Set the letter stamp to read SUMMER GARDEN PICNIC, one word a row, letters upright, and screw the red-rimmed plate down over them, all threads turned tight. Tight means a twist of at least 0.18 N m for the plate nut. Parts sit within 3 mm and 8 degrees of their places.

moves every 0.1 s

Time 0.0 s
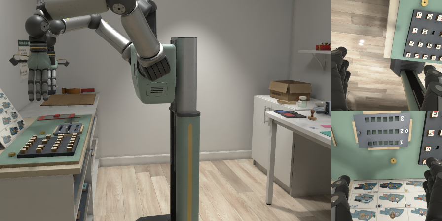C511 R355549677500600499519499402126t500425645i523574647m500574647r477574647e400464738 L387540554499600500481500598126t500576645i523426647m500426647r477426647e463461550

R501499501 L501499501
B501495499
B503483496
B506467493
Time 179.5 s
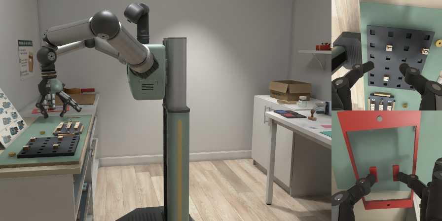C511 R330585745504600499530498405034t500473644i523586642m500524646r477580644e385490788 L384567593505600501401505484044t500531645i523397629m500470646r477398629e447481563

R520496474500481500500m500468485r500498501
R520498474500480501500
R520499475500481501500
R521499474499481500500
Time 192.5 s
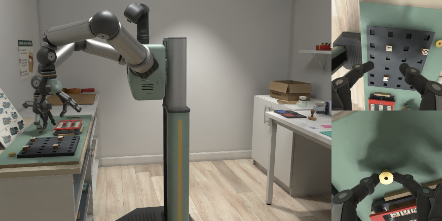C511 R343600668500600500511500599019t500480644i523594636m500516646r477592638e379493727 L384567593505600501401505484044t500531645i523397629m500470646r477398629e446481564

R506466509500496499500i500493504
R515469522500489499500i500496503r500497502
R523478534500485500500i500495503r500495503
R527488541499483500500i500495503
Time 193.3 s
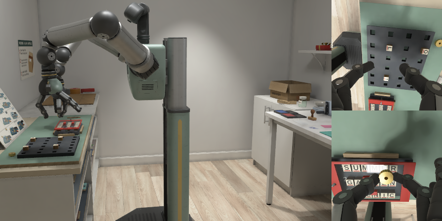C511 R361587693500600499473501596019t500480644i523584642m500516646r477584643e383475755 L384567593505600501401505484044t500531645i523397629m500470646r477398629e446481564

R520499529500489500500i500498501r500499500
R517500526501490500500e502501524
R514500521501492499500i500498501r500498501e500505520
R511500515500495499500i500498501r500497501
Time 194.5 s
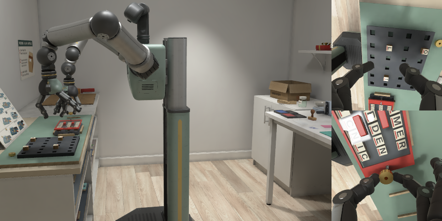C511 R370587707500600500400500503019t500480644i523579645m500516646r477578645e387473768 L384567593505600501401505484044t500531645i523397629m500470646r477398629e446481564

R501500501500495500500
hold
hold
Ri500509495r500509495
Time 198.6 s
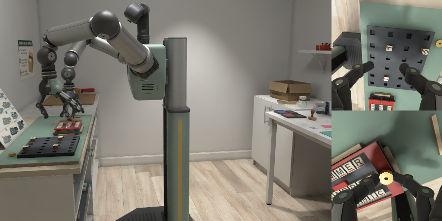C511 R369594706500600500535500594018t500480644i523602630m500516646r477601630e380486771 L384567593505600501401505484044t500531645i523397629m500470646r477398629e446481564

R500500501500554501500
R501499501500554501500e497509503
R501499501499555500500
R500499501499555500500
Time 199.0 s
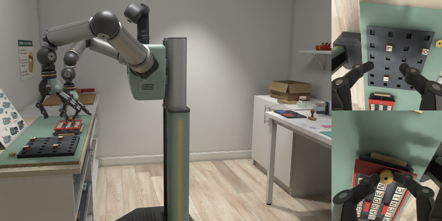C511 R369594706500600500592500539018t500480644i523602630m500516646r477601630e379491773 L384567593505600501401505484044t500531645i523397629m500470646r477398629e446481564

R500500501500554500500e497509501
R501499501500555500500
R501499501500554501500
R501500502500554501500e499505501
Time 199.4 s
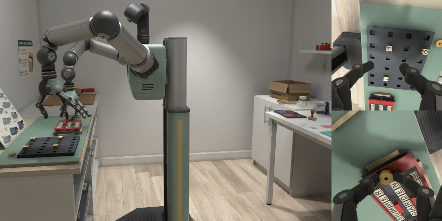C511 R369594706500600500592500460018t500480644i523602630m500516646r477601630e378495774 L384567593505600501401505484044t500531645i523397629m500470646r477398629e446481563

R501499502500554500500e501495498
R501499502500554500500e501495498
R500499501500554500500
R501499502500554500500e499504501
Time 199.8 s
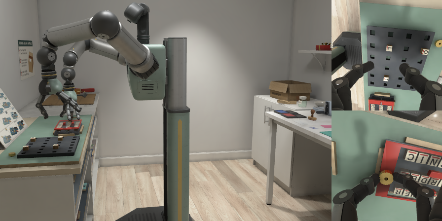C511 R369594706500600500533500406018t500480644i523602630m500516646r477601630e378495774 L384568593505600501401505484044t500531645i523397629m500470646r477398629e446481563

R501499502500554501500e501495499
R501499502500554501500
R501499502500554500500e499504501
R501499502499554500500
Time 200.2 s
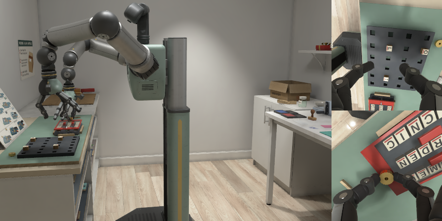C511 R369594706500600500455500411018t500480644i523602630m500517647r477601630e378495774 L384567593505600501401505484044t500531645i523397629m500470646r477398629e447481564

R501499502500553500500e500497498
R501499502500545500500e501493496
R501499501500537500500
R502499501500532500500e496518504
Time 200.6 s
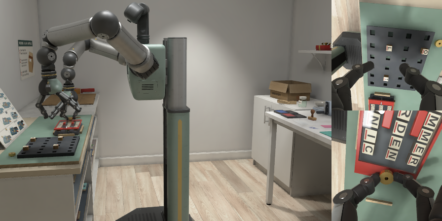C511 R369594706500600500409500459018t500480644i523602630m500517646r477601630e378494774 L384568593505600501401505484044t500531645i523397629m500470646r477398629e446481563

R501499501500523500500e494528506
R500499501500511500500
hold
R501499501
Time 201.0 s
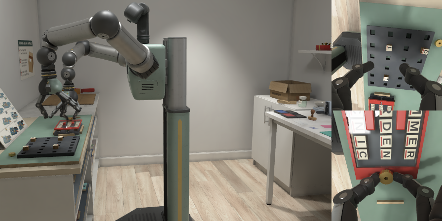C511 R369594706500600500402500479018t500480644i523602630m500516646r477601630e376501776 L384567593505600501401505484044t500531645i523397629m500470646r477398629e446481563

Rt500513495i500503497m500479491r500502498
R501499501500499500500t500506498i500501499m500490497r500501499
R501499501500498500500t500499500i500499500m500499500r500499500e500497499
R501499501500495500500m500501500r500499501e501494499
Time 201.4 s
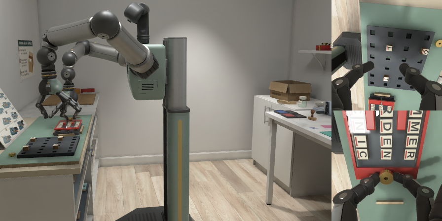C511 R369594706500600500403500478020t500479645i523601630m500517647r477602630e377501776 L384567593505600501401505484044t500531645i523397629m500470646r477398629e446481563

R501500501500493500500
R501499501500480500500t500499500m500500499
R501499501500461500500m500501500
R501500501500450500500t500495500i500505496m500505500e501493498
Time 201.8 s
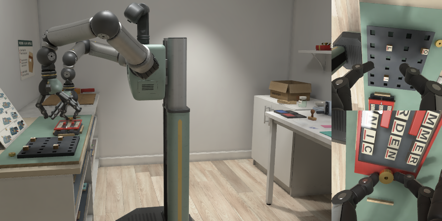C511 R369594706500600500415500447024t500477645i523597634m500519647r477601630e377499776 L384567593505600501401505484044t500531645i523397629m500470646r477398629e446481564

R501500501500447500500t500494500i500504497m500507500r500501500
R501499500500446500500t500495500m500506500r500501499
R501499501500445500500t500499500i500503497m500502500e502490497
R501499501500446500500r500501499
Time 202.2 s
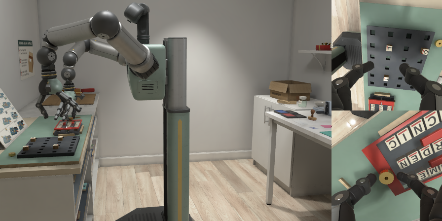C511 R369594706500600500479500402035t500473645i523601631m500525647r477600631e378495775 L384567593505600501401505484044t500531645i523397629m500470646r477398629e446481564

R501499501500446500500r500502498
R501499501500446500500
R500499501500446500500r500503497e502491495
R501499501500446500500
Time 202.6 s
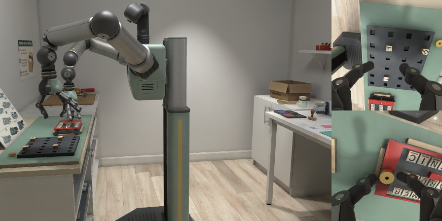C511 R369594706500600500556500417033t500474645i523602629m500525647r477600632e379492774 L384567593505600501401505484044t500531645i523397629m500470646r477398629e446481563

R501499501500446500500
R501499501500446500500e502492494
R501500501501447500500
R501499500500447500500
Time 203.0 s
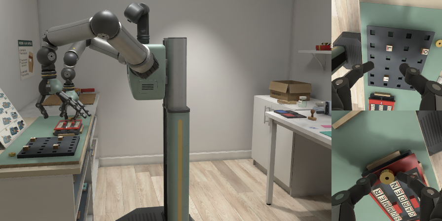C511 R369594706500600500599500483033t500474645i523602629m500525647r477600632e379488772 L384567593505600501401505484044t500531645i523397629m500470646r477398629e446481563

R501499501500446500500e503491495
R500499501500446500500
R501499501500445500500
R501499501500445500500e503490494
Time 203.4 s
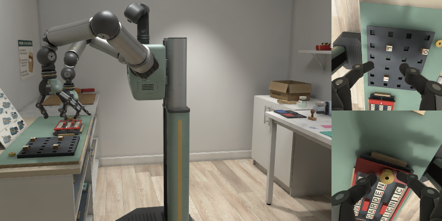C511 R369594706500600500580500560033t500474645i523602629m500525647r477600632e381484770 L384567593505600501401505484044t500531645i523397629m500470646r477398629e446481563

R501499501500446500500
R501499501500446500500
R501500501500446500500
R501500501500446500500
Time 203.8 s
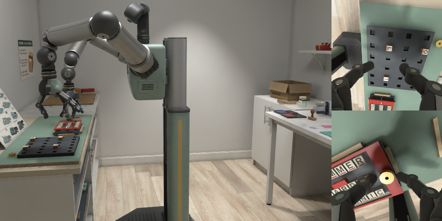C511 R369594706500600500512500599033t500474645i523602629m500525647r477600632e382480768 L384567593505600501401505484044t500531645i523397629m500470646r477398629e446481564

R501499500500446500500e499503501
R501499501500446500500
R501499502500446500500
R501499501500446500500
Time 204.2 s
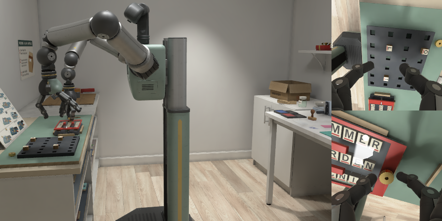C511 R369594706500600500437500577033t500474645i523602629m500525647r477600632e383479768 L384567593505600501401505484044t500531645i523397629m500470646r477398629e446481564

R501499501500446500500
R501499500500446500500
R501499501500446500500e506486488
R501500501500460500500e508482484
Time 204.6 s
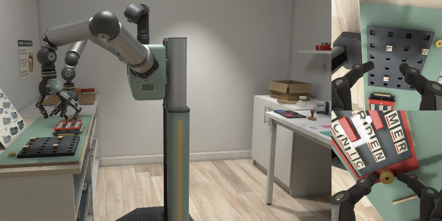C511 R369594706500600500400500507033t500474645i523602629m500525647r477600632e384475764 L384567593505600501401505484044t500531645i523397629m500470646r477398629e446481564

R500499501500482500500
R501499501500496500500
hold
Rt500502500i500501499m500498500r500505496
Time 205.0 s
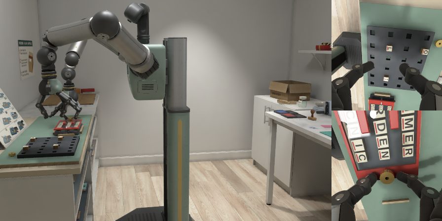C511 R369594706500600500400500491033t500474645i523602629m500525647r477600632e386472762 L384567593505600501401505484044t500531645i523397629m500470646r477398629e446481564

Rt500507500m500490499
Rm500488497r500505496
Rm500488496r500501499
Rm500487495
